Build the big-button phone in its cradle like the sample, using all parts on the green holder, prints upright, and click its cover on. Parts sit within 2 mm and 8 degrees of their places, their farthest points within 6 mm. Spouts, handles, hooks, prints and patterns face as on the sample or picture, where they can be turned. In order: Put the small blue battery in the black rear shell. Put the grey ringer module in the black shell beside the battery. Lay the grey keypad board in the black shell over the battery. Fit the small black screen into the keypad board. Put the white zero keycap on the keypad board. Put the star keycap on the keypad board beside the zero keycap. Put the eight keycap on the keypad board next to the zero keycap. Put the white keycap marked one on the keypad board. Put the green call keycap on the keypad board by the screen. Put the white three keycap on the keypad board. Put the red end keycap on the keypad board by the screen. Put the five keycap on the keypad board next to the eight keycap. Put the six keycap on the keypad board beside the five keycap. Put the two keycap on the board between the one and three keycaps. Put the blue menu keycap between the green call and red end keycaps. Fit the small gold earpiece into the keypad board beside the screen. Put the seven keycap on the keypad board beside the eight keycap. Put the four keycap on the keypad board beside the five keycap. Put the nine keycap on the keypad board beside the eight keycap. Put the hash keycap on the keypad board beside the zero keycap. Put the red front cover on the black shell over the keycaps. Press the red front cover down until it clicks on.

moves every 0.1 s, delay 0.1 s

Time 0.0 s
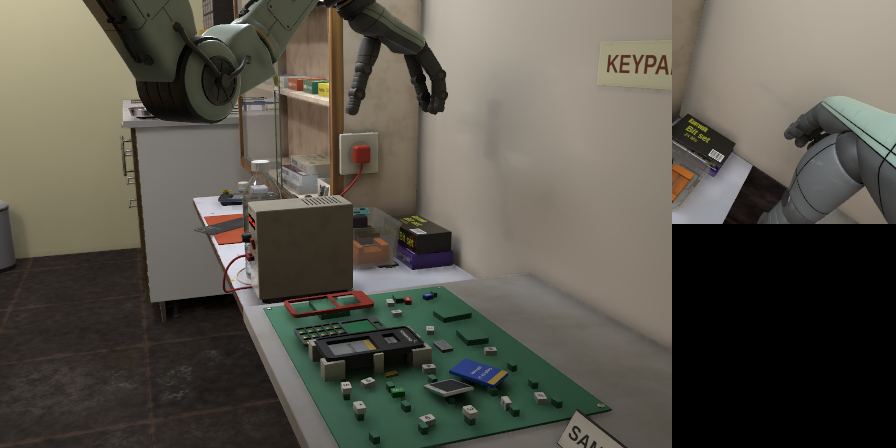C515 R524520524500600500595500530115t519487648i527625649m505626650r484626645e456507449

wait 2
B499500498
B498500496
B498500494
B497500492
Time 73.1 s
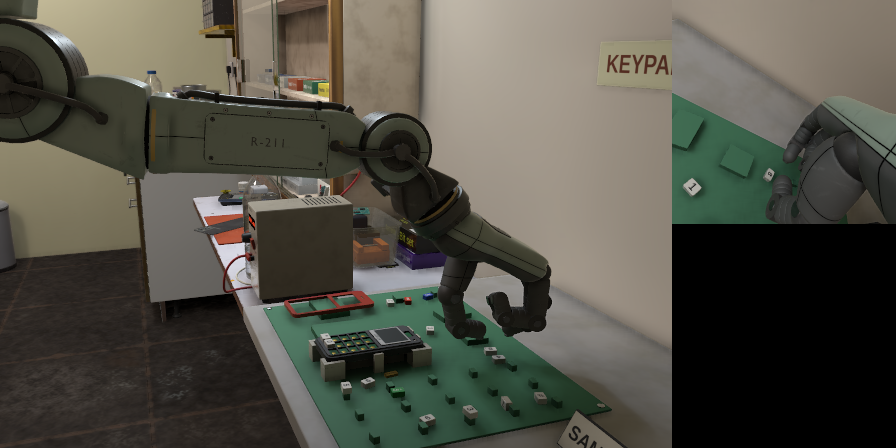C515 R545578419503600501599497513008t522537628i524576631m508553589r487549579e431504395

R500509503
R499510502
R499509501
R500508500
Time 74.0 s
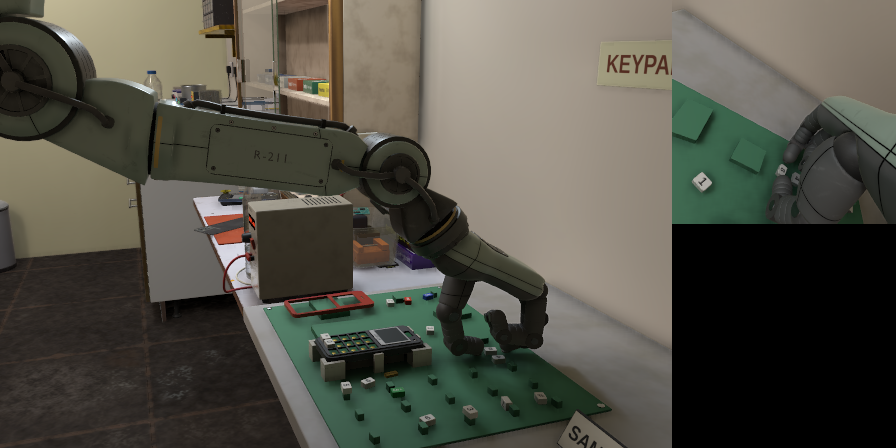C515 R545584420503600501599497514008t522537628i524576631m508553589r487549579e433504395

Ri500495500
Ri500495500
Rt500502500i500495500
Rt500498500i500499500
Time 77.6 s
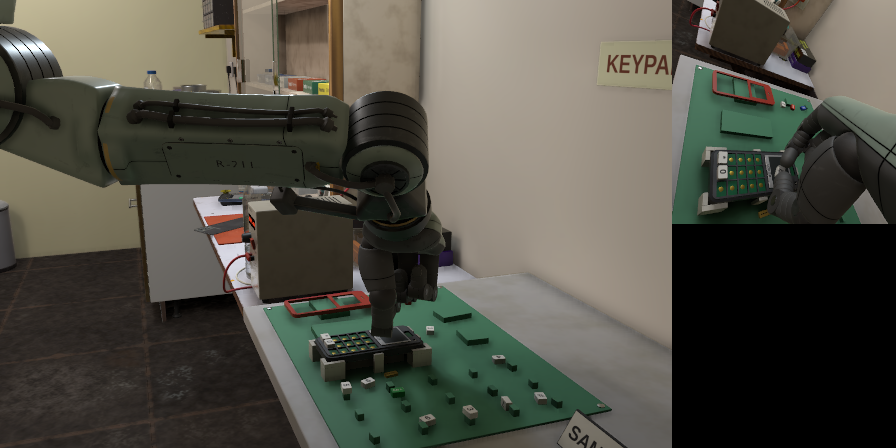C515 R514574417500600503525497597000t522541629i525568630m508554578r487551569e426505390

R483500498500482501500
R483500498500482501500
R484500498500481501500
R485501499500482501500
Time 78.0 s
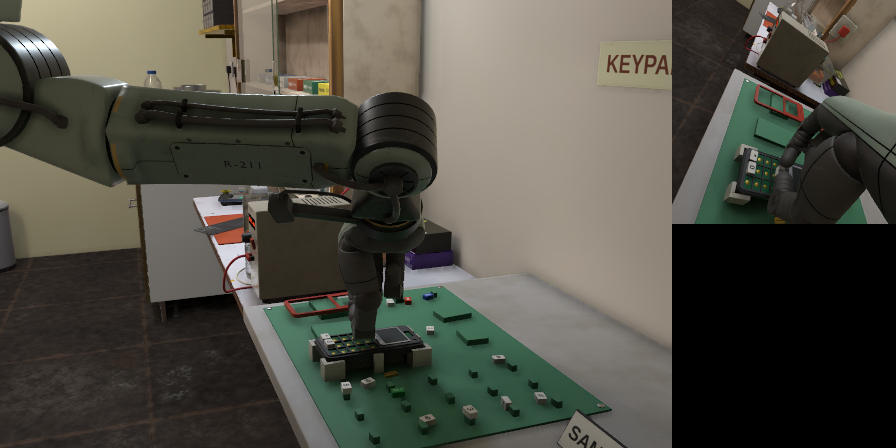C515 R506574416499600503496496600000t522541629i525568630m508554578r487551569e428505389

R488505499499487501500
R493509500499493501500
R497506500
hold
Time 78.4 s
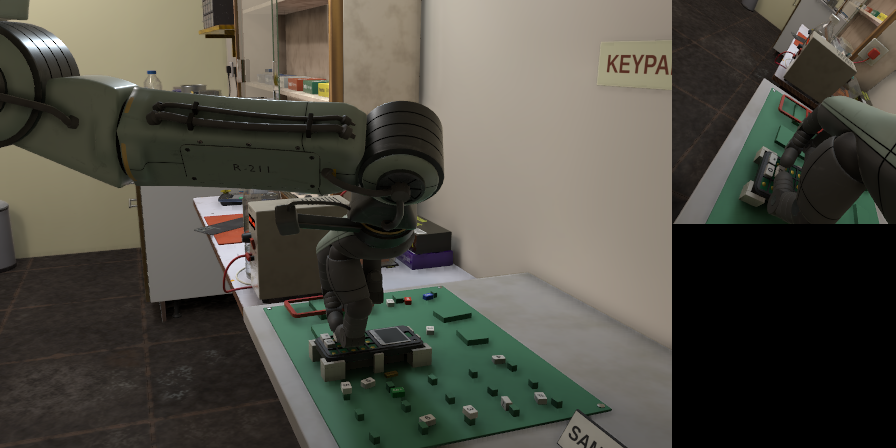C515 R502576416498600503479497598000t522541629i525568630m508554578r487551569e430505390

R500500500500500500500
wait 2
R501500500500500499500
hold
R500501499500500499500
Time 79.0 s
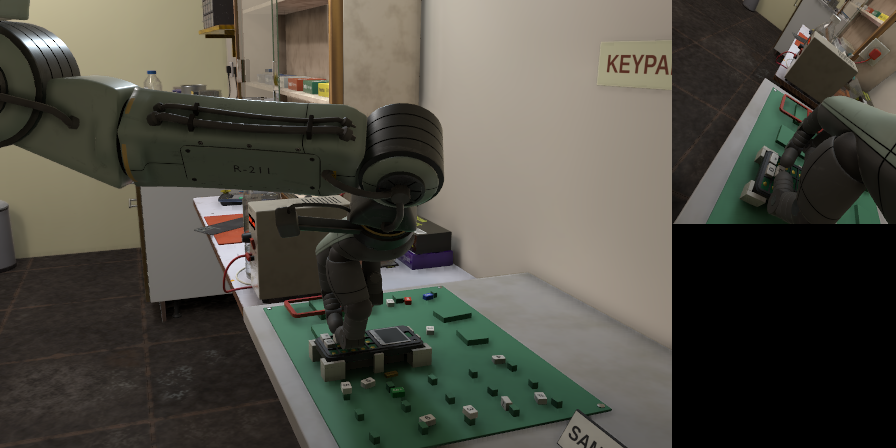C515 R502577416498600503479497598000t522541629i525568630m508554578r487551569e430505390

R500502499
R500502500
R500502500
hold
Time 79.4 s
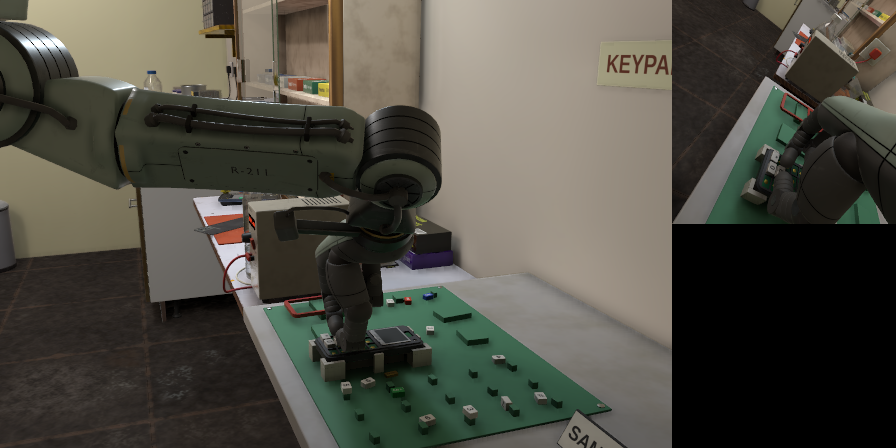C515 R502577416499600503479497598000t522541629i525568630m508554578r487551569e430505390

Ri500498499
Rt500501500i500499500
Rt500499500i500501500
hold
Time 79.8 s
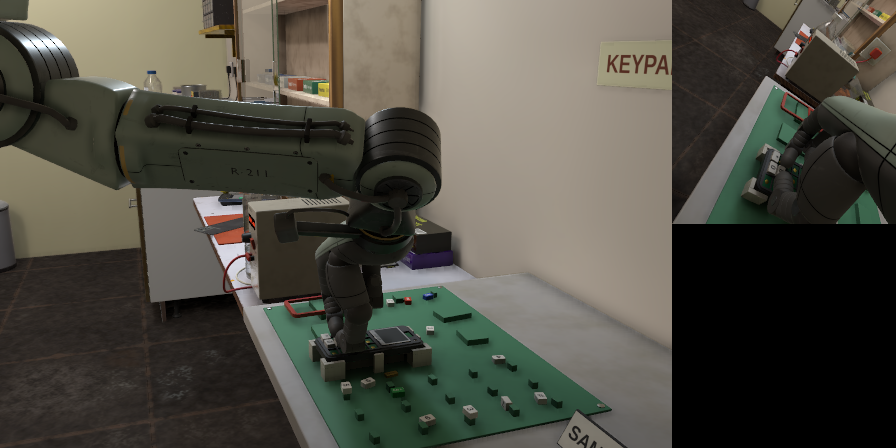C515 R502578416499600503479497598000t522541629i525568631m508554578r487551569e430505390

Rt500498500
Rt500496500i499505500m500499505r500499504
Rt500498500i499505500m500499508r500499506
Rm500499509r500499507
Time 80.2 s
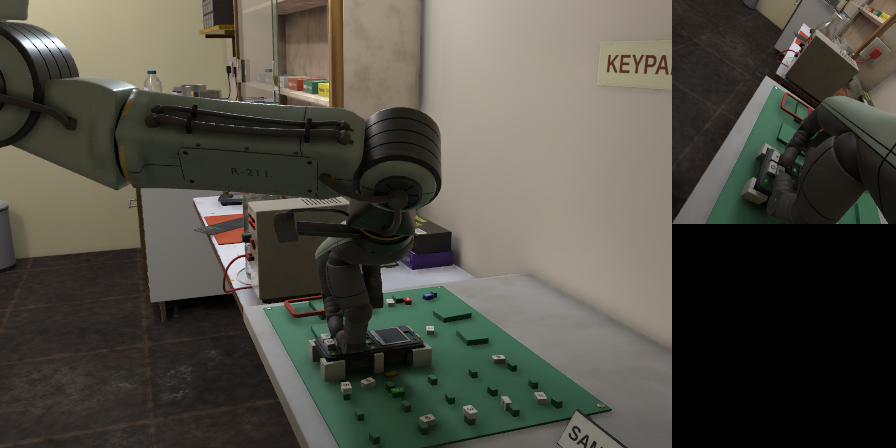C515 R502577416499600503479497598004t522539629i525570630m508553579r487550570e430505390

Rr500499506
R500499500m499500504r500499504
R500497500
R500495500r500500501
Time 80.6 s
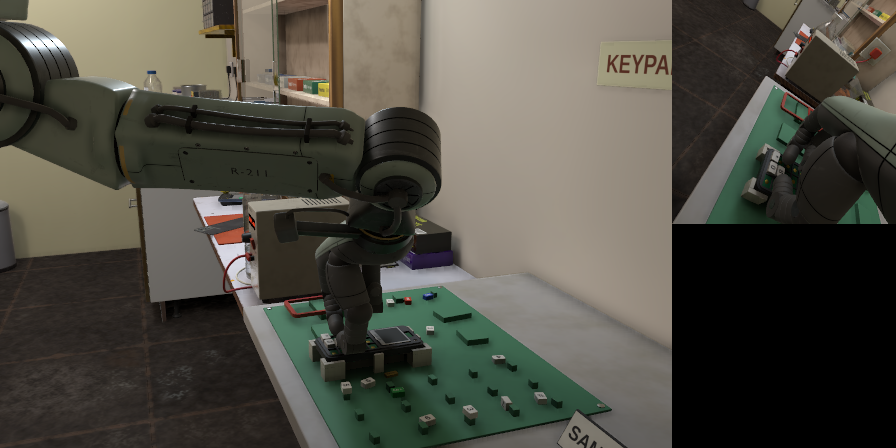C515 R502577416499600503479497598006t522538629i524574630m508552588r487549578e430505390

R500494500
hold
hold
hold
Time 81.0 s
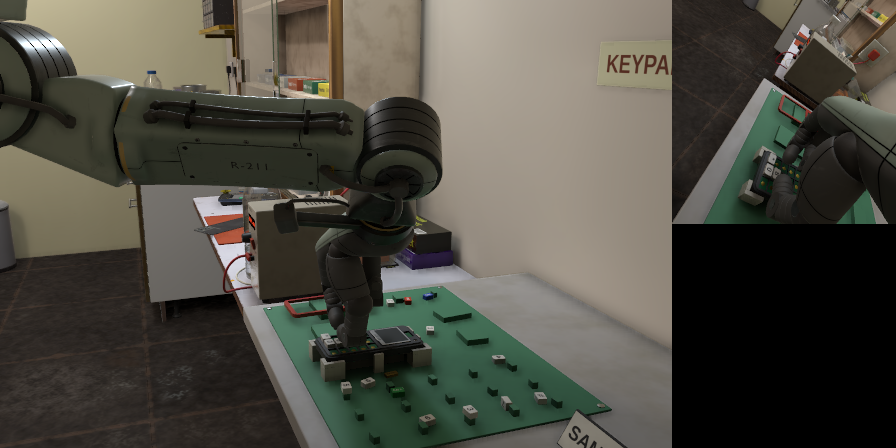C515 R502575416499600503479497598006t522538629i524574631m508552589r487549579e429505390

R504500503500502500500i500501500
R510500507500504500500
R516499511500506500500
R522499514500508500500
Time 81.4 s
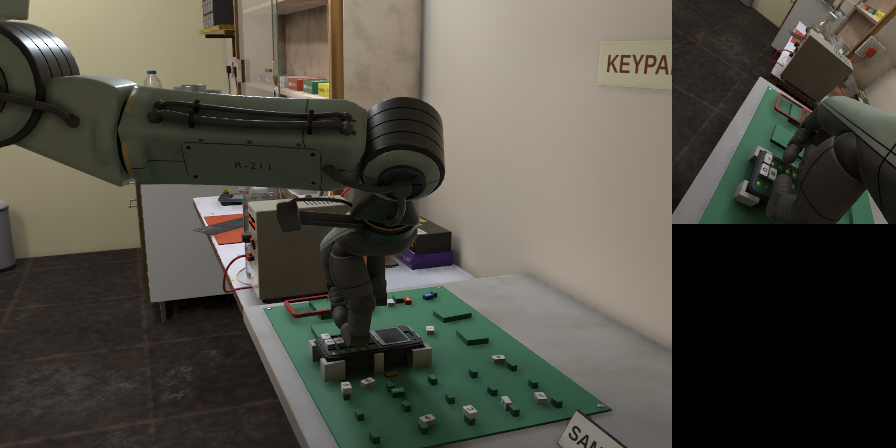C515 R504575417499600502482497598006t522538629i524575631m508552589r487549579e431504390

R529500519500511500500
R534500522500513499500
R536500524501513499500
R535500524501513499500
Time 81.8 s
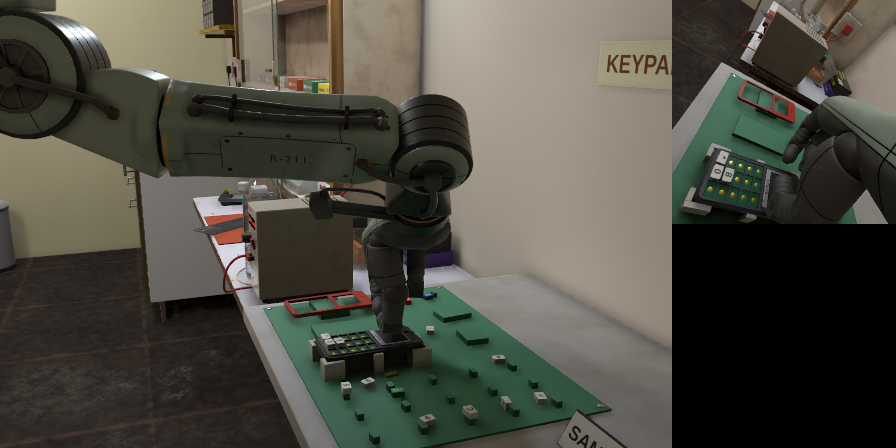C515 R516575425499600502498498600007t522538629i524575631m507552589r487549579e438503391

R531501520500512499500
R524503515500510499500
R515506510501506499500
R508508505501503499500
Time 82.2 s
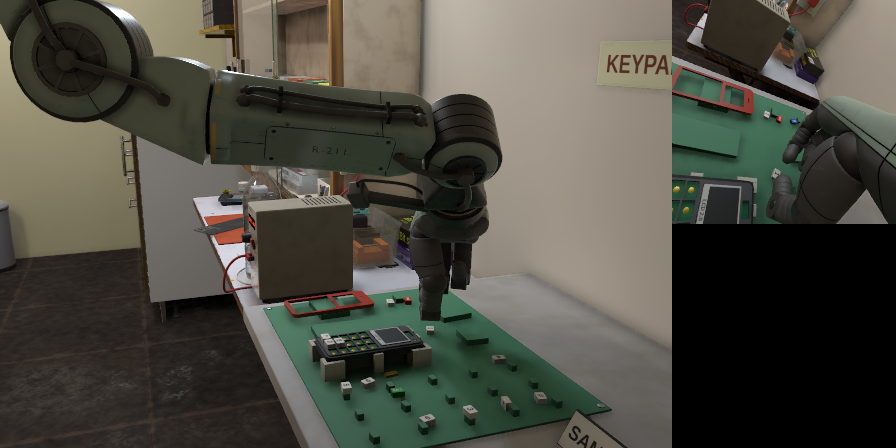C515 R530576434500600502515498599007t522538629i524575631m507552589r487549579e447500394

R503506502500502499500
hold
hold
R497502500
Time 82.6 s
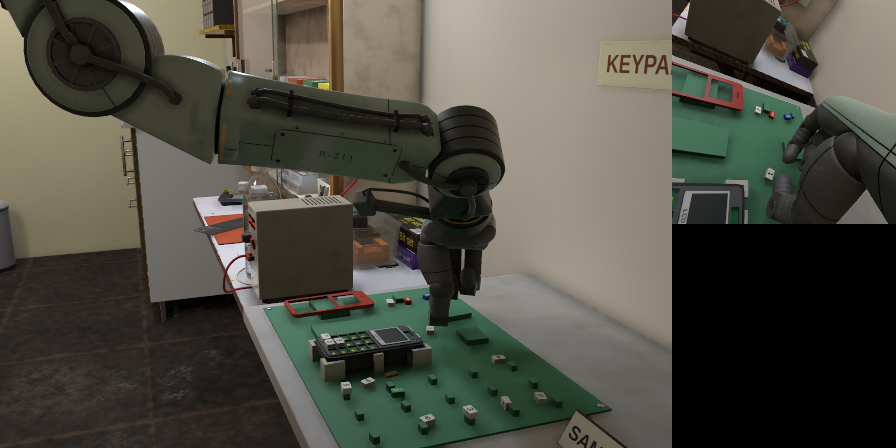C515 R532579436500600503519497598007t522538629i524575631m507552589r487549579e449499395

R496505501
R496508501500499500500
R498510500
R499510500
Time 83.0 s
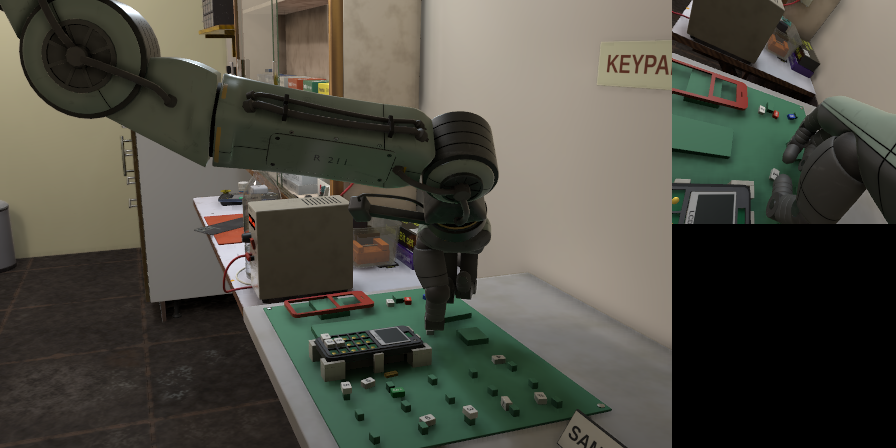C515 R530581436501600503518497598007t522538629i524575631m507552589r487549579e448499395

R500508500
hold
hold
Rt500502500i500498500
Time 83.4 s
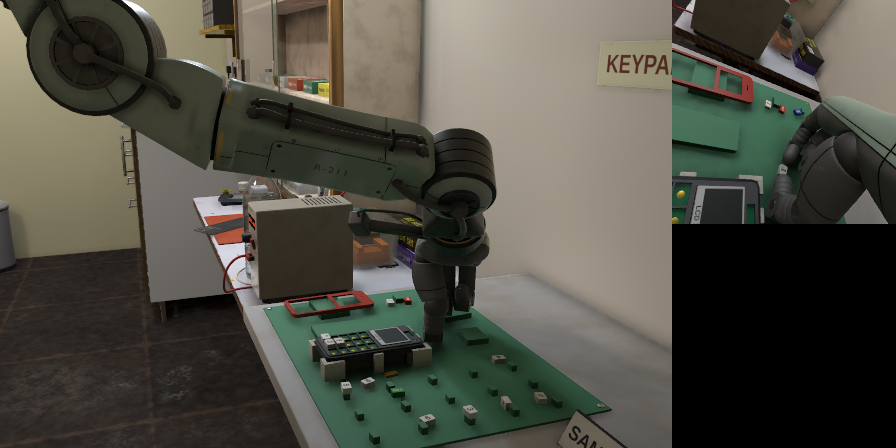C515 R530584436500600503518497598007t522538629i524575631m507552589r487549579e449499395

Rt500505500i500495500
hold
Ri500495500
Rt500502500i500495500
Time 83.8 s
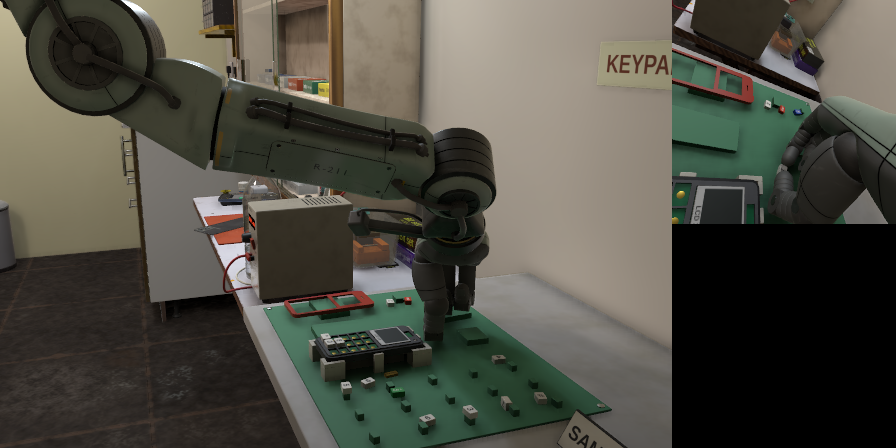C515 R530584436501600503518497598000t522543629i524571631m508552589r487549579e449499395

Rt500499500i500498500
Rt501500499i501498499
Rt501502498i501497498m501500496r500500497
hold
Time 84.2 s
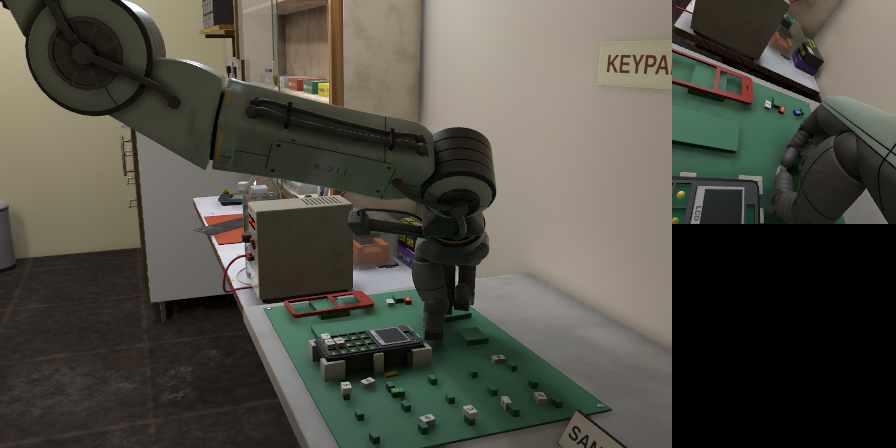C515 R530584436501600503518497598000t522542629i525569631m508552589r487549579e449499395

R500499500t500504498i500496498m500500496r500500496
R500497500m500500496r500500497
R500495500m500500496r500500497
R500495500m500500496r500500497
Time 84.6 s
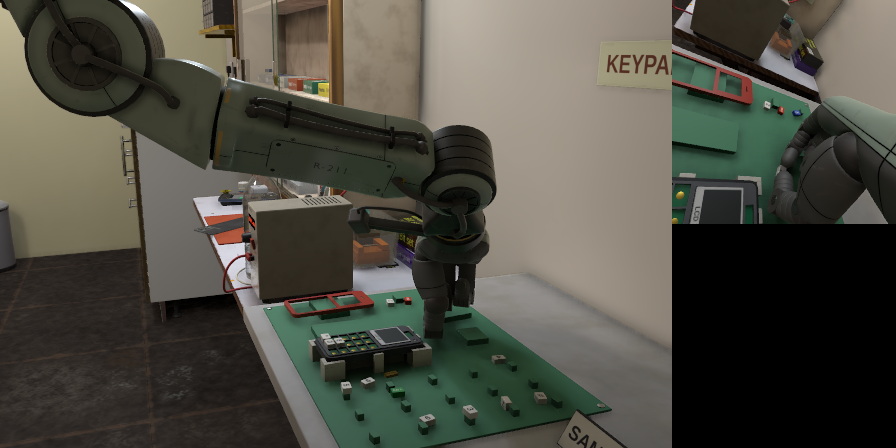C515 R530583436501600503518497598000t522542628i524569631m508552583r487549574e449499395

R500495500m500500496r500501497
R500496500
R500498500m500501498r500501498
hold
